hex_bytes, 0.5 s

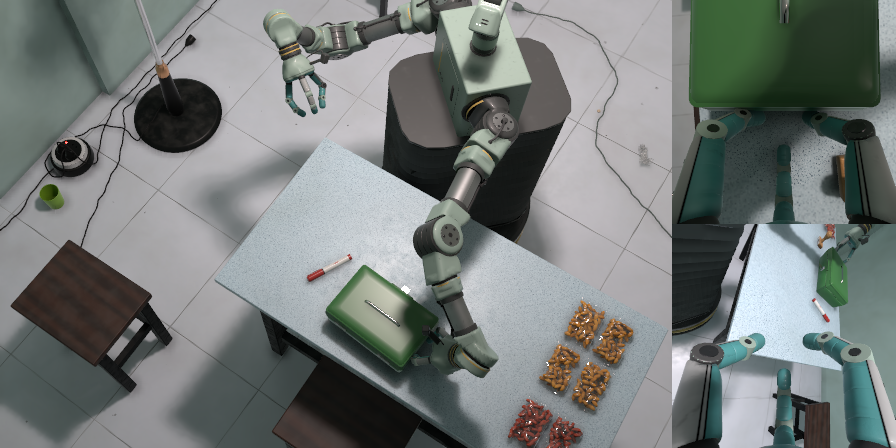R -92 1797 1219, 36 60 -71, -72 -30 -62, 50, tips 0 -33 146, 28 17 147, -28 17 147. L 206 1924 556, -37 88 30, 20 -24 95, 49, tips 0 32 147, 28 -17 147, -28 -17 146. Camera 2678, -1 90 43, 100 2 0

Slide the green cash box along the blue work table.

801800801800800800A53800800800800800800800800800812812767800800800A308008117FB8127F97FE800800800
